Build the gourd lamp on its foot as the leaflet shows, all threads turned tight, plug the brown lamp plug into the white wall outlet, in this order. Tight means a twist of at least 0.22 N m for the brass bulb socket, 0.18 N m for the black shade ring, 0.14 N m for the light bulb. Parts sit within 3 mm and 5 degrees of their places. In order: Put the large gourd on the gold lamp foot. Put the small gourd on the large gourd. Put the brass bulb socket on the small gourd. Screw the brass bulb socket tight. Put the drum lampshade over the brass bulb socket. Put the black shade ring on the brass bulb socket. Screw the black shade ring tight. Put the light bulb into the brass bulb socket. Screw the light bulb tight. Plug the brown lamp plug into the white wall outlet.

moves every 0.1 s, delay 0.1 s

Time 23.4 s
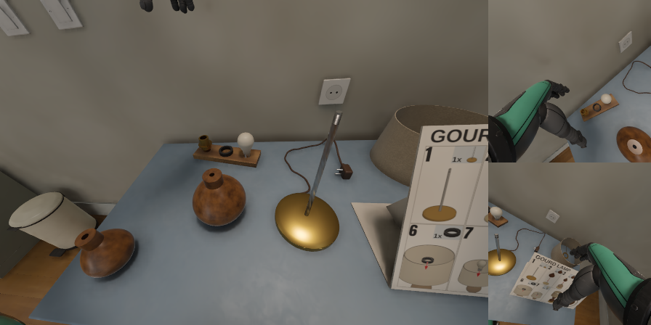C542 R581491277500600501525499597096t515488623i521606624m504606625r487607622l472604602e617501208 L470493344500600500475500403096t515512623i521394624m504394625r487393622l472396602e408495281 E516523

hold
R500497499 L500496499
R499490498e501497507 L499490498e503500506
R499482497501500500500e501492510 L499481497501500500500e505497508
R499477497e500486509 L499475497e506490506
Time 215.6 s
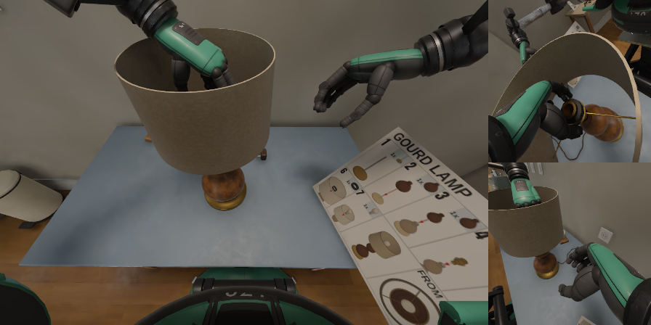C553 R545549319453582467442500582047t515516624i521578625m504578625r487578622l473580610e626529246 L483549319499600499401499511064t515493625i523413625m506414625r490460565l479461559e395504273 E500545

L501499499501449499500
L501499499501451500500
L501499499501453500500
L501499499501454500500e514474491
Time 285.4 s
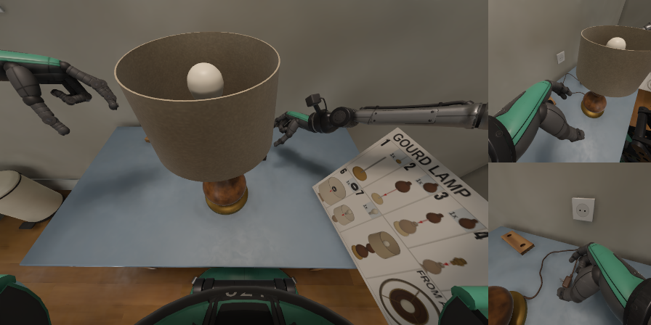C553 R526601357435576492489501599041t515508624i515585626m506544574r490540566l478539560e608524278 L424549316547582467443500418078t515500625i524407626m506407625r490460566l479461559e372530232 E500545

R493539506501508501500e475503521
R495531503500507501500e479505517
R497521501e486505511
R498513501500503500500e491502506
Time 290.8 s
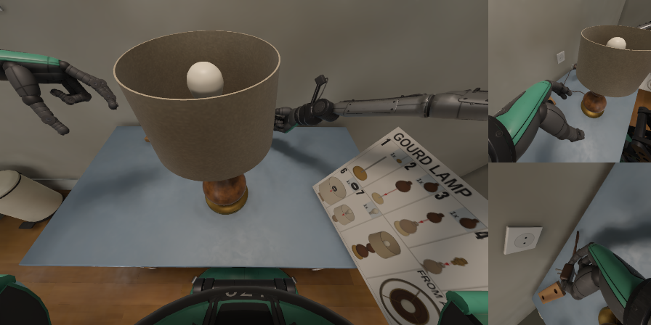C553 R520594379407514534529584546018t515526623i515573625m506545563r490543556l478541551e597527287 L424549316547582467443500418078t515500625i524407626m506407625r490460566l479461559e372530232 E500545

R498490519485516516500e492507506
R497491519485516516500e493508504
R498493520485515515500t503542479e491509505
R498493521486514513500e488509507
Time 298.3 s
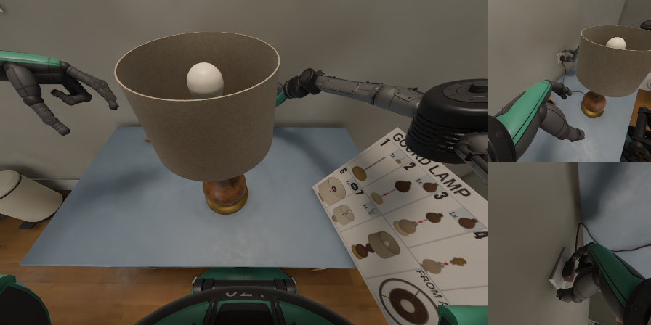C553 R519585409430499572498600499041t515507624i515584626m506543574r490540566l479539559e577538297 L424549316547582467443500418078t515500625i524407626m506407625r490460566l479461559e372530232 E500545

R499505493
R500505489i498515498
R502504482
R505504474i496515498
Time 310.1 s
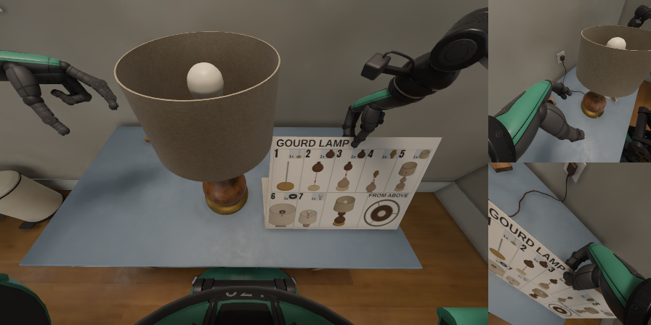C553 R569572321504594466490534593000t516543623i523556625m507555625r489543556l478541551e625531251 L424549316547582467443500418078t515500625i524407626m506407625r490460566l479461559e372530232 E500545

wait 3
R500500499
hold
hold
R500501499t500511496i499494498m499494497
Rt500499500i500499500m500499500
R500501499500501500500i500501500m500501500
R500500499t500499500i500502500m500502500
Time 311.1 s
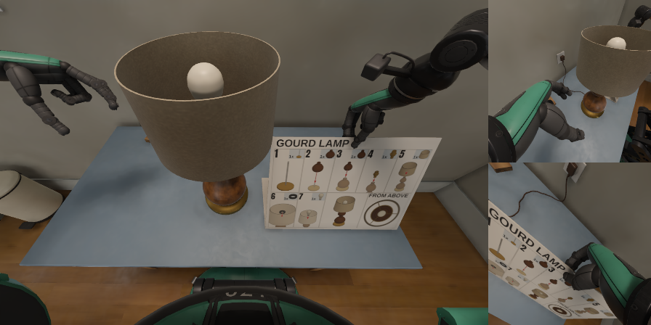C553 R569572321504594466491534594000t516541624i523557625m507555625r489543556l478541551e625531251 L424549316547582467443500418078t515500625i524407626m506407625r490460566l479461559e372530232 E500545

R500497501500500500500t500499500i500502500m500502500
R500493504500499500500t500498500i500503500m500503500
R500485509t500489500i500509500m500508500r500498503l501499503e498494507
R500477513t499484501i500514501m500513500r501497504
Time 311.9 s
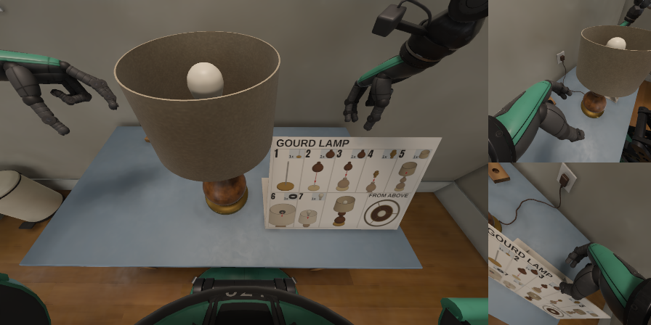C553 R569559328504594466490534593043t515519624i523578626m506576625r490540562l478539556e622528258 L424549316547582467443500418078t515500625i524407626m506407625r490460566l479461559e372530232 E500545

R499478513r500500502
R499486508r500500502
R500493504r500500502l501500502
R501497501
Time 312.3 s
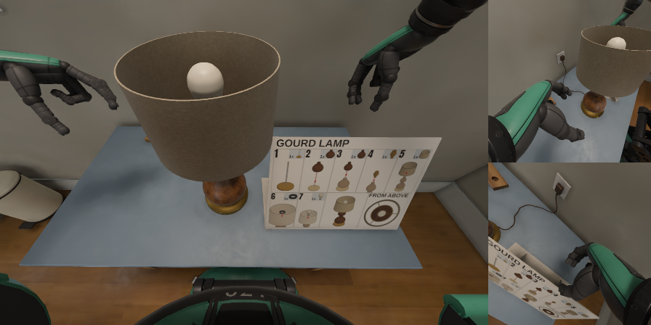C553 R569551333504594466490534593045t515516624i523577626m506577625r490540565l478539558e619526263 L424549316547582467443500418078t515500625i524407626m506407625r490460566l479461559e372530232 E500545

hold
hold
hold
hold
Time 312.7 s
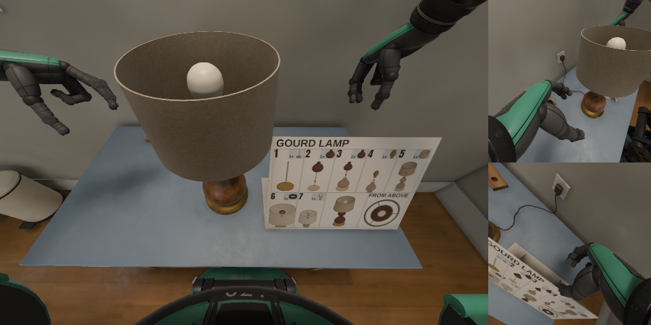C553 R569551333504594466490534593045t515516624i523577626m506577625r490540566l479539559e619526264 L424549316547582467443500418078t515500625i524407626m506407625r490460566l479461559e372530232 E500545

hold
hold
hold
hold
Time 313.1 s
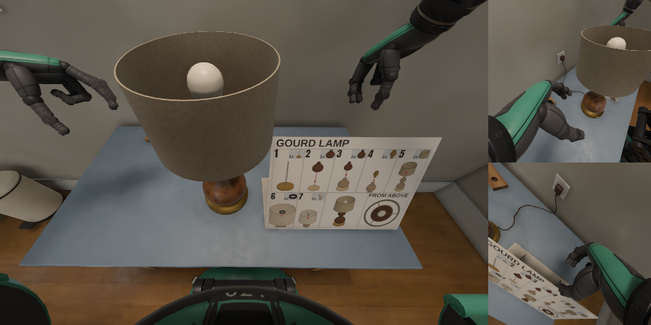C553 R569551333504594466490534593045t515516624i523577626m506577625r490540566l479539559e619526264 L424549316547582467443500418078t515500625i524407626m506407625r490460566l479461559e372530232 E500545

done
